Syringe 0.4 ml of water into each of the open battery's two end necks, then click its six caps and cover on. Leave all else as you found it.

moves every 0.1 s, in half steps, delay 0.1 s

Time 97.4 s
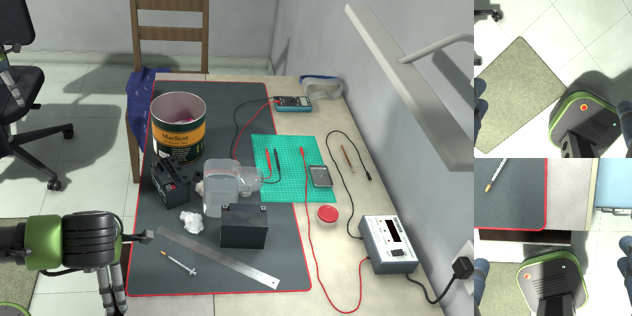C543 R455680359504600506519505402126t500425646i512574647m488574647e374604318 L344680506503600504576500435126t500575645i512426647m488426647e314604432

R499498499 L499498499
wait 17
Rt500501500i500499500m500499500 L501498496t500499500i500501500m500501500
R490494501499506501500t500509500i500491500m500491500 L513490487501500501500t500491500i500509500m500509500
R479486504496514501500t500512500i500488500m500488500 L527478476501498504500t500488500i500512500m500512500
R462472509493524504500t500511500i500489500m500489500 L552460458501498507500t500489500i500511500m500511500
R447458515491534506500t500510499i500490499m500490499 L572444442500496508500t500489500i500511500m500511500
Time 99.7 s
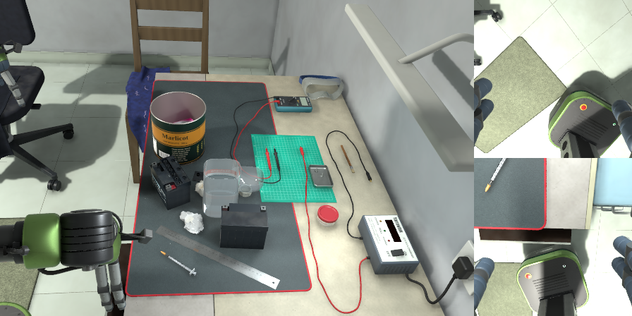C543 R454679359504600505516504401116t500433646i512566647m488566647e373604317 L346679505502600504576501435116t500568646i512434647m488434647e314604431

R437448519493540507500t500511500i500489500m500489500 L587432429500496508500t500489500i500511500m500511500
R433442520496544504500t500511500i500489500m500489500 L593426418500494508500t500489500i500511500m500511500
R442448517499538504500t500512500i500488500m500488500 L595424414501494507500t500489500i500511500m500511500
R453456515500530503500t500511497i500489496m500489496 L593424410500494506500t500489498i500511497m500511497
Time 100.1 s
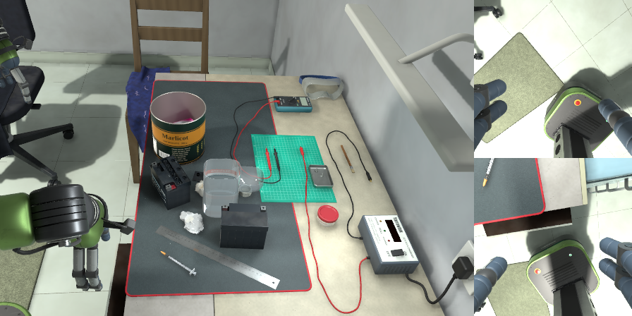C543 R445672362501600500497500400090t500446646i512553647m488553647e363605316 L358669495497600504577505437090t500554646i512447647m488447647e314605424

R470472509501518501500t500511493i500489492m500489492 L591424404499494504500t500489494i500511493m500511493
Rt500512486i500487485m500487485 L588426401497494503500t500488488i500512487m500512487
Rt500512486i500488487m500488487 L584426397496494501500t500488485i500512486m500512486
Rt500511490i500489491m500489491 L579426395496494499500t500489489i500511490m500511490
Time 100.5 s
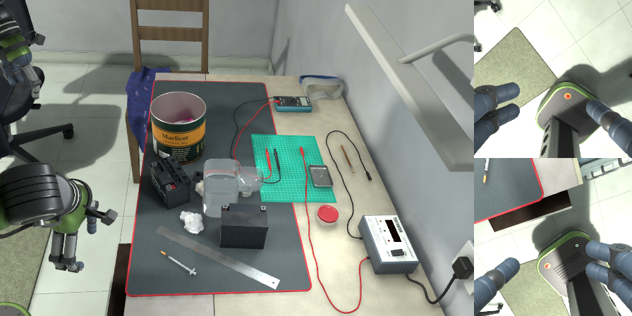C543 R439666364500600500484500401060t500460639i512537639m488537639e356606313 L373658481493600504579508440061t500540640i512462640m488462640e313606418

Rt500511496i500490497m500490497 L577426392494494497500t500489494i500511495m500511495
Rt500510499i500489499m500489499 L572428391494494497500t500490498i500510499m500510499
Rt500503499i500498500m500498500 L568428387492496497500t500488500i500512500m500512500
Rt500511494i500492497m500492497 L564428385490496496500t500497498i500502499m500502499
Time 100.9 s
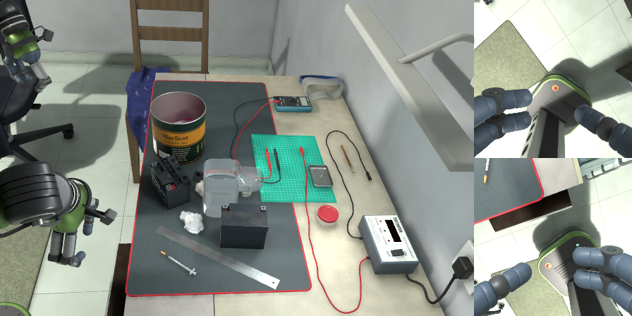C543 R439666364500600500483500401033t500474630i512524631m488524631e356606313 L386646464493600502581507442034t500527630i512475630m488475630e312606416

Rt500504500i500498500m500498500 L560428384487496496500t500488494i500508496m500508496
Rt500511495i500492497m500492497 L556428382487496496500t500497500i500502500m500502500
Rt500499503i500499502m500499502 L550428382486496497500t500490496i500508498m500508498
Rt500505498i500495499m500495499 L543432386485498496500t500501503i500500502m500500502
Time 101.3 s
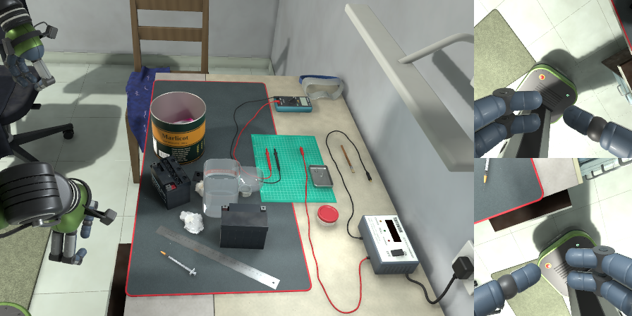C543 R439666364500600500483500401020t500482627i512519629m488519629e356606313 L396635446495600497583502444016t500516626i512483628m488483628e314606416

Rt500511494i500490496m500490496 L535442404487498496500t500496499i500503499m500503499
Rt500498502i500501501m500501501 L525456425489498497500t500489494i500509496m500509496
L515472455t500502502i500500501m500500501
hold
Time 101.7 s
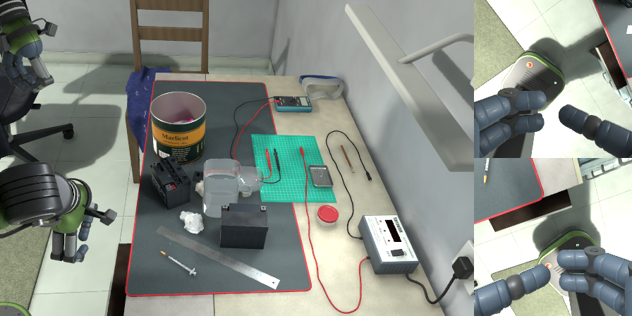C543 R439666364500600500483500401005t500489624i512512627m488512627e356606313 L403625430497600491583497445007t500511626i512487628m488487628e316606416

L500494492
hold
hold
hold
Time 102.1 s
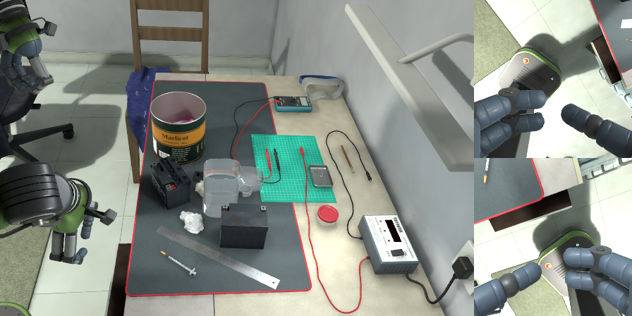C543 R439666364500600500483500401020t500481629i512518631m488518631e356606313 L404624427497599489584496445014t500516629i512485630m488485630e317606416

hold
hold
R496498499 L496498499
hold
hold
R499498499
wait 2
B502502498
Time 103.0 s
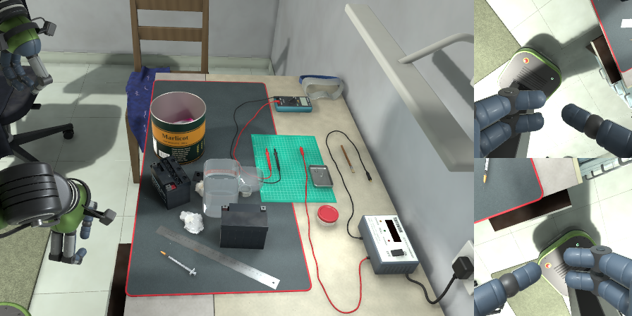C543 R439666364500600500483500401020t500481629i512518631m488518631e356606313 L403623427497599489584496445014t500516629i512485630m488485630e317606416

B507507493
B515514486
B523522478
B531528471
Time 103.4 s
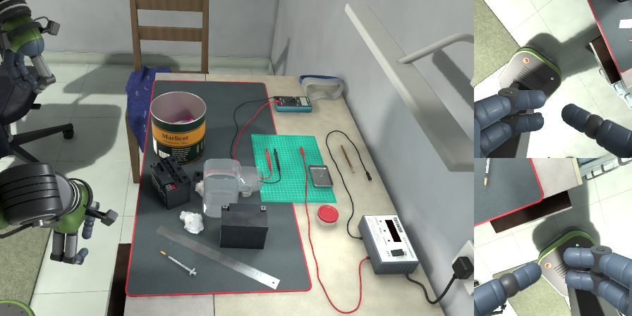C543 R440666364500600501481501402020t500481629i512518631m488518631e357606316 L406623428497599489582496444014t500516629i512485630m488485630e320606420

B537534465
B542538460
B546542457
B549544454
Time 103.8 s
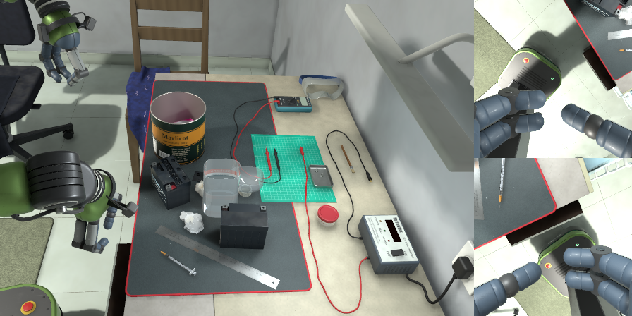C543 R449666371500600500471500404020t500481629i512518631m488518631e361606331 L422623438496599489576496436014t500516629i512485630m488485630e335606438

B551546450
B551545452
B548544456
B544541459
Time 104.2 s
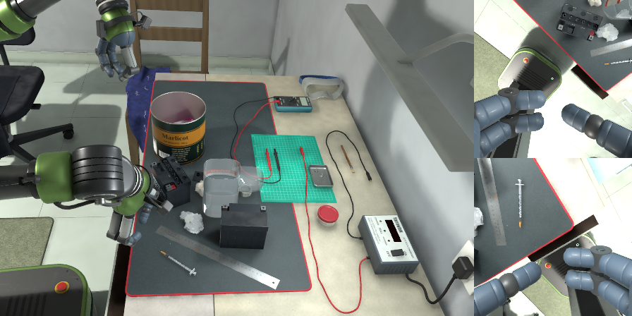C543 R464666376500600501458500409020t500481629i512518631m488518631e368606350 L447624447494599490566497425014t500516629i512485630m488485630e357606460

B540536462
B536531466
B530526472
B522519479
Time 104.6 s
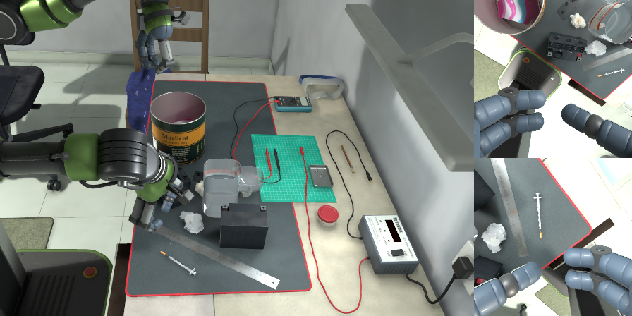C543 R475666382500600500448500415020t500481629i512518631m488518631e377606366 L466623454493599490557496418014t500516629i512485630m488485630e379606476

B514512487
B505506495
hold
hold
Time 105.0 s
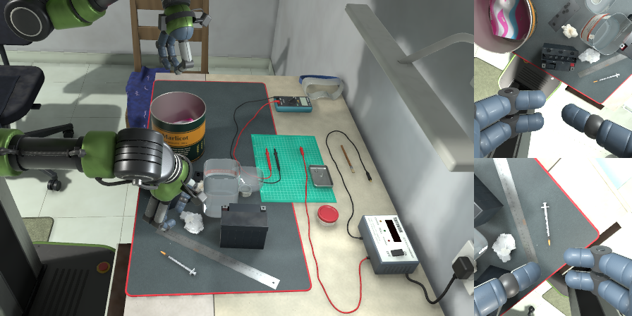C543 R480666383501600500444500417020t500481629i512518631m488518631e382606371 L474623456493599490553496416014t500516629i512485630m488485630e389606481

hold
hold
hold
hold
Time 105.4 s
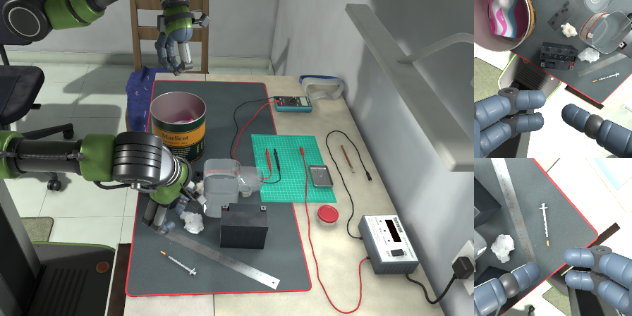C543 R480666382500600501444501417020t500481629i512518631m488518631e383606371 L474623454493599491553497416014t500516629i512485630m488485630e390606481

hold
hold
hold
hold
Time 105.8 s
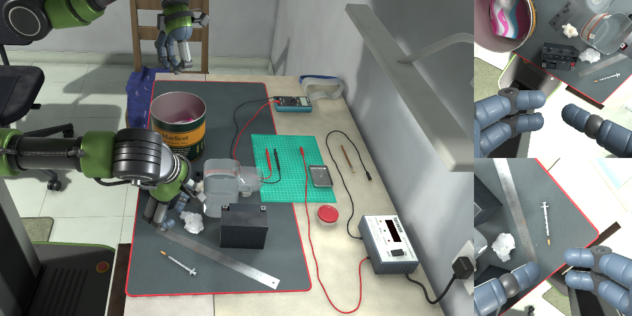C543 R480666383500600500444500417020t500481629i512518631m488518631e382606371 L474623455493599491554496416014t500516629i512485630m488485630e389606481

hold
hold
hold
R497506503e510508499 L497508503e510506499
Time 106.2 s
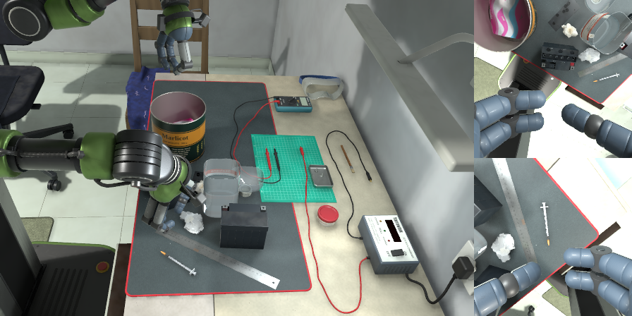C543 R480666382500600500444500417020t500481629i512518631m488518631e382606371 L474623455493599491554496416014t500516629i512485630m488485630e389606481

R499522501e510522499 L499522501e510520499
R499540501e510538499 L497540503e510538499
R499556501e511550500 L497558503e507550499
R499564501e511556500 L497566503e506556500
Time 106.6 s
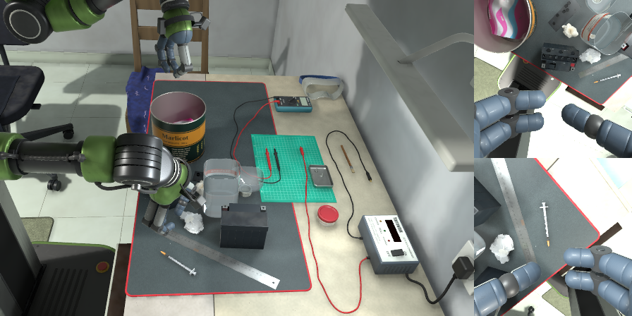C543 R480669383500600500444500417020t500481629i512518631m488518631e382608371 L474626455493599491554496416014t500516629i512485630m488485630e389608481

R497564503e510558499 L499566501e507558499
R497562503e510558499 L499562501e508558500
R497558503e510558499 L497558503e510558499
R497558503e510558499 L497556503e510558499
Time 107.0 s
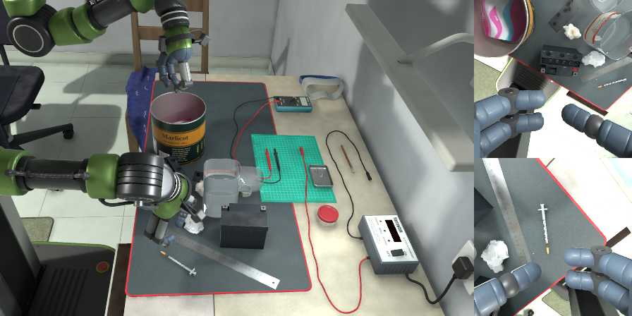C543 R480679383500600500444500417020t500481629i512518631m488518631e382617371 L474637455493599491554496416014t500516629i512485630m488485630e389617481

R499556501e510558499 L497556503e510558499
R499548501e510558499 L497550503e513558499
R499534501e508548500 L499536501e516548499
hold
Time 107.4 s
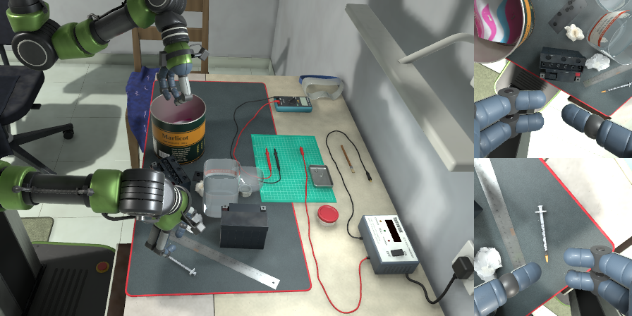C543 R480688383500600500444500417020t500481629i512518631m488518631e382626371 L474645455493599491554496416014t500516629i512485630m488485630e389626481

hold
L497502503
hold
hold
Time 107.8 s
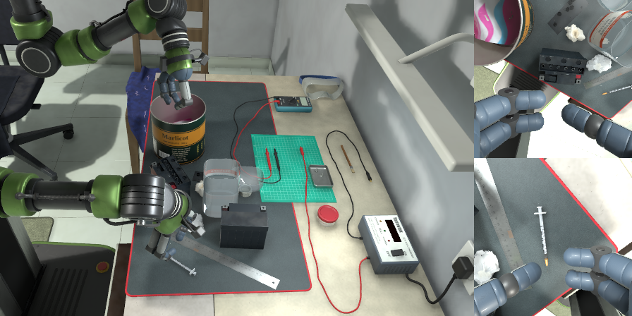C543 R480690383500600500444500417020t500481629i512518631m488518631e382630371 L474648455493599491554496416014t500516629i512485630m488485630e389630481

hold
R500516500
R500530500
R501542499
R504542499
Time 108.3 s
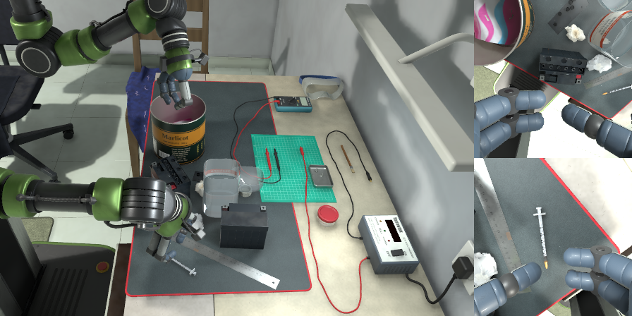C543 R480693382500600500444500417020t500481629i512518631m488518631e383630371 L474648455493599491554496416014t500516629i512485630m488485630e389630481

R503532500
hold
hold
hold
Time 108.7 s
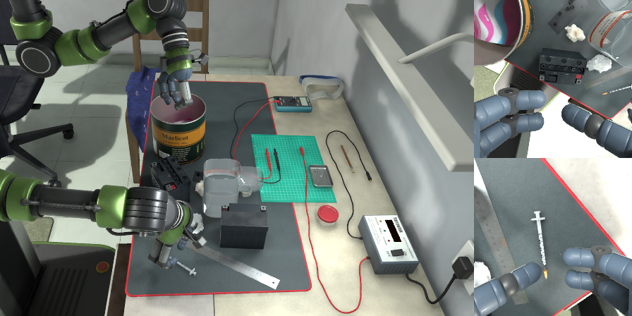C543 R481698382500600500444500417020t500481629i512518631m488518631e384630371 L474648455493599491554496416014t500516629i512485630m488485630e389630481

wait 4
R497500503
hold
hold
R494504506496500504500
R489510508490500507500
R481518515480500514500
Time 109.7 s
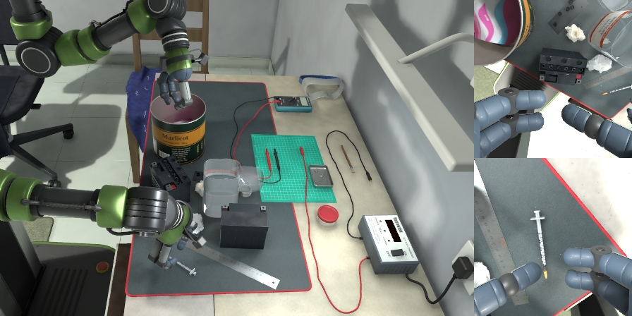C543 R480698382499600499444499417020t500481629i512518631m488518631e384630371 L474648455493599491554496416014t500516629i512485630m488485630e389630481

R473526521473500518500
R466530525467500524500
R463534525464500523500
R466532522466500522500
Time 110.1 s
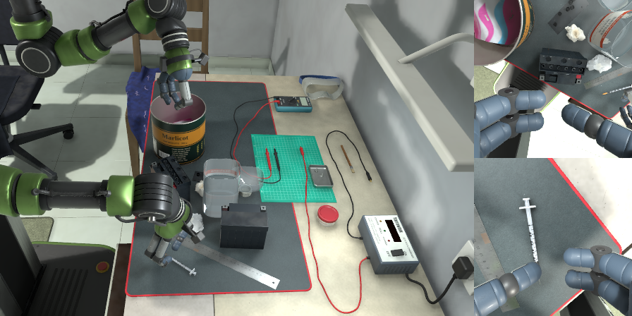C543 R476702385489598485445482419020t500481629i512518631m488518631e386630372 L474648455493599491554496416014t500516629i512485630m488485630e389630481

R471528519471500519500
R480524514480500514500
R484524510489500508500
R490524507
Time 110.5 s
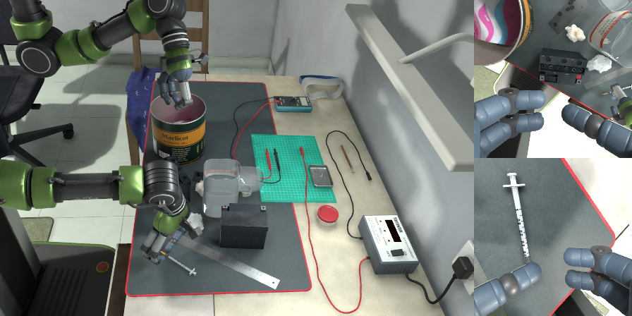C543 R472707387480593470448464423020t500481629i512518631m488518631e390630373 L474648455493599491554496416014t500516629i512485630m488485630e389630481

R493524504
hold
R499510501
hold
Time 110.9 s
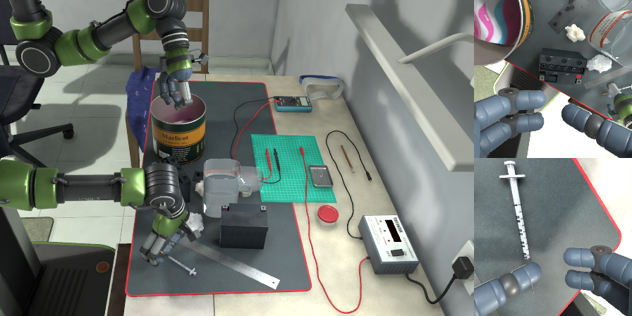C543 R471710387479593469448463423020t500481629i512518631m488518631e391630373 L474648455493599491554496416014t500516629i512485630m488485630e389630481

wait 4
R497500503
hold
R497502503
hold
R499502501
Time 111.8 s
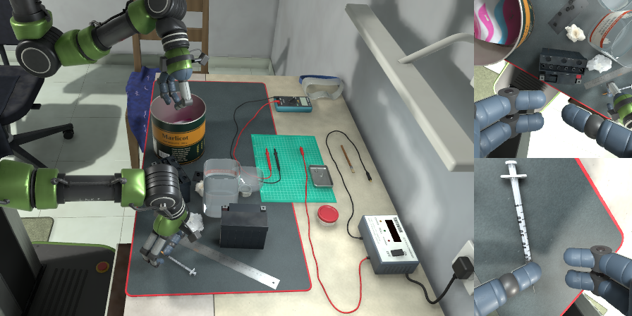C543 R471711387479593469448463423020t500481629i512518631m488518631e391630373 L474648455493599491554496416014t500516629i512485630m488485630e389630481

R499502501
hold
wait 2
R499502501t500499501
R499502504
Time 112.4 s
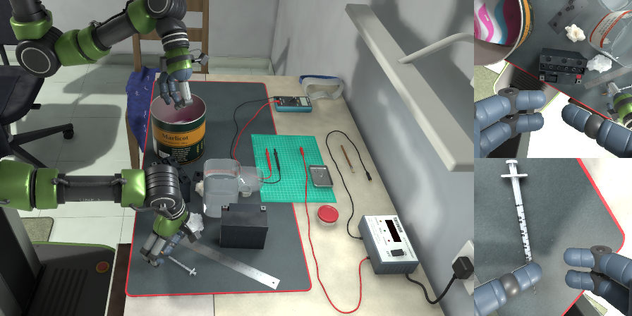C543 R471711388479593469448463423019t500482629i512518631m488518631e391630373 L474648455493599491554496416014t500516629i512485630m488485630e389630481

R500502506
R501502507t500498501
R503500509
R503500509
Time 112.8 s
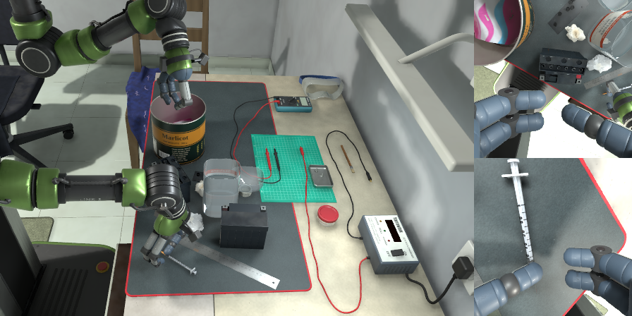C543 R471711388479593469448463423019t500482629i512518631m488518631e392630374 L474648455493599491554496416014t500516629i512485630m488485630e389630481

R503502509t500497502
R503502509
hold
Rt500496502
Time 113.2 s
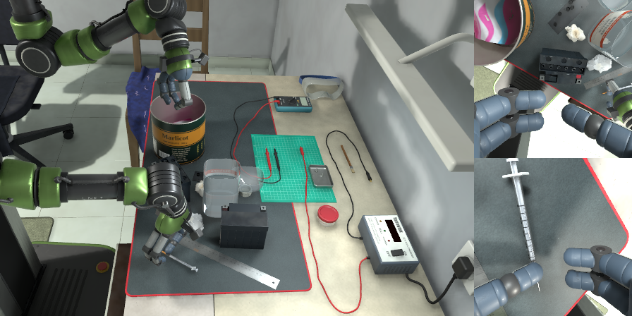C543 R472711389479593469448463423018t500483629i512518631m488518631e393630374 L474648455493599491554496416014t500516629i512485630m488485630e389630481

hold
R500502503t500495503
hold
Rt500494503
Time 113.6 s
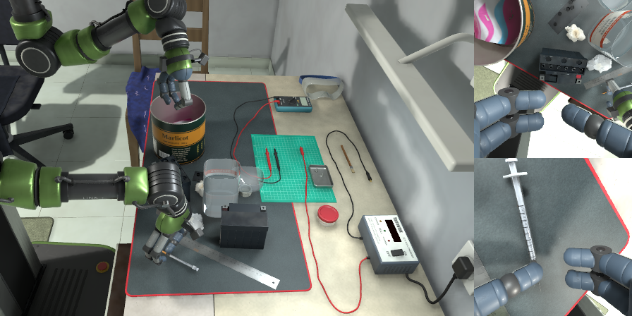C543 R472711389479593469448463423019t500482629i512518631m488518631e393630374 L474648455493599491554496416014t500516629i512485630m488485630e389630481

hold
hold
hold
Rt500495503
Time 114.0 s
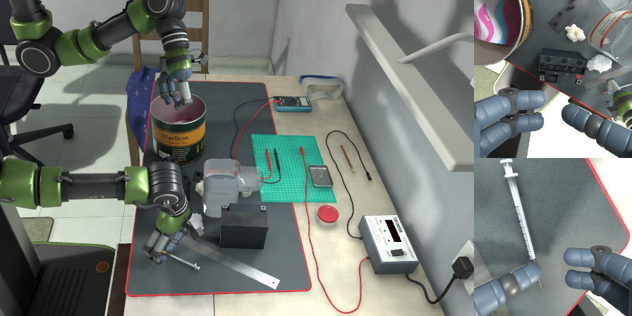C543 R472711390479593470448463423020t500481629i512518631m488518631e393630374 L474648455493599491554496416014t500516629i512485630m488485630e389630481

hold
R499494501
R499484501
R504478499501498499500
R514480497507496496500
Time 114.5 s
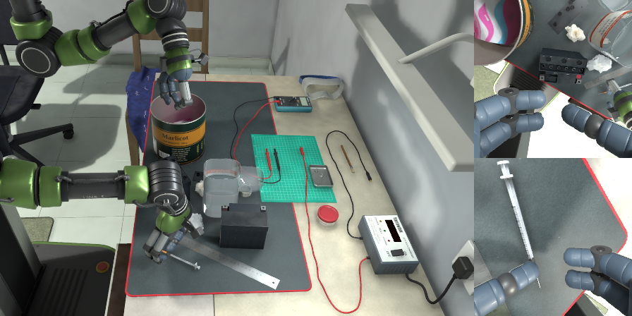C543 R472710389479593469448463423023t500478631i512518631m488518631e393630374 L474648455493599491554496416014t500516629i512485630m488485630e389630481

R527484493516494490500t500503499
R540492489526492483500t500504498
R553496485533490479500
R557500484536488477500
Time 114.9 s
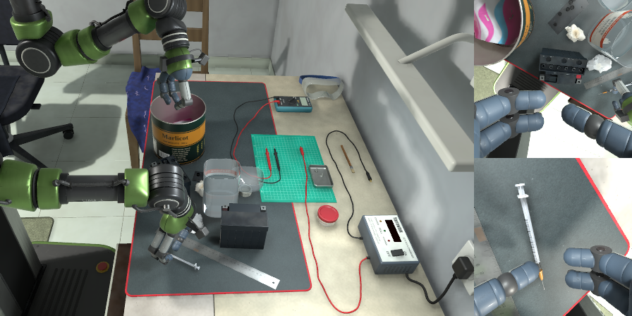C543 R477708388485596478449473418022t500479631i512518631m488518631e392630373 L474648455493599491554496416014t500516629i512485630m488485630e389630481

R554500484533490479500t500501499
R545500487527492482500
R531498492519494488500
R516498496511496492500
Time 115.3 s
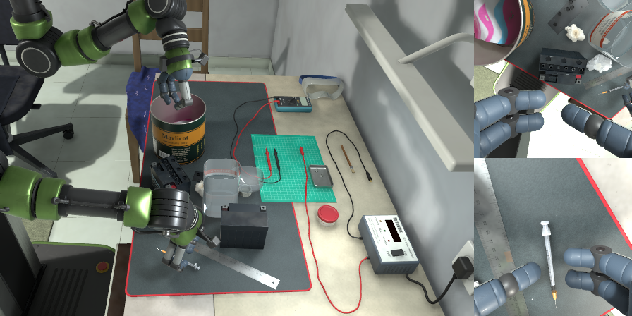C543 R486708386496600494452493412020t500481630i512518631m488518631e395629372 L474648455493599491554496416014t500516629i512485630m488485630e389630481

hold
hold
R499500501
hold
hold
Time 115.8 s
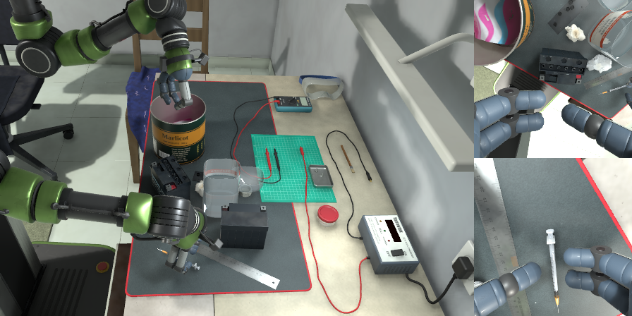C543 R487708386499600498453498412020t500481629i512518631m488518631e395629371 L474648455493599491554496416014t500516629i512485630m488485630e389630481

R497508503
R494518503
R494524503
R497524503
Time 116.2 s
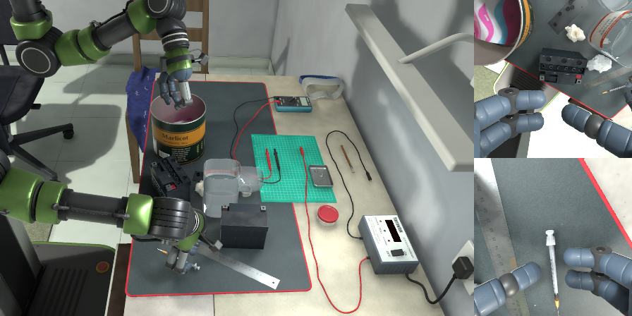C543 R487710386499600498453498412020t500481629i512518631m488518631e395629372 L474648455493599491554496416014t500516629i512485630m488485630e389630481

R499524501
R499522501
R499516501
hold
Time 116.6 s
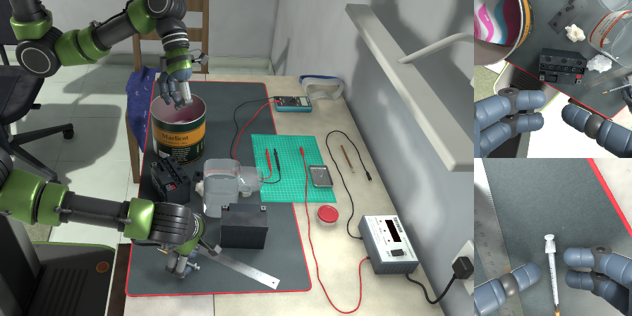C543 R487713386499600498453498412020t500481629i512518631m488518631e397629372 L474648455493599491554496416014t500516629i512485630m488485630e389630481

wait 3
R497502503
hold
hold
R496504501t500504501i500496500m500496500
Ri500495500m500495500
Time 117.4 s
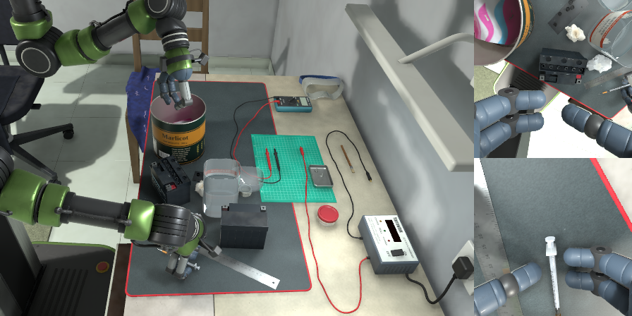C543 R487714386499600498453498412020t500481629i512518631m488518631e397629372 L474648455493599491554496416014t500516629i512485630m488485630e389630481

Rt500504501i500495500m500495500
Rt500505500i500495500m500495500
Rt500505500i500495500m500495500
R497502500i500495500m500495500
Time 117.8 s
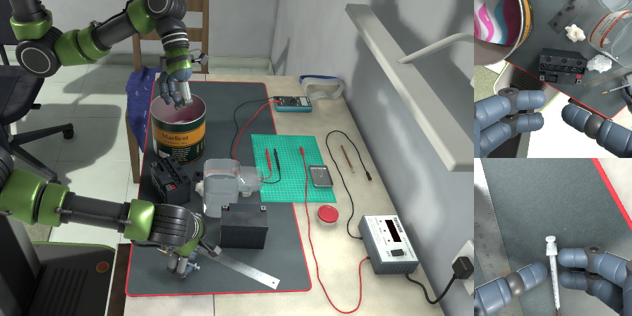C543 R487714386499600498453498412008t500487629i512512631m488512631e397629372 L474648455493599491554496416014t500516629i512485630m488485630e389630481

Rt500504501i500495500m500495500
R497502500t500499500i500499499m500499499
Rt500502499i500499498m500499498
R497504500t500502498i500498498m500498498
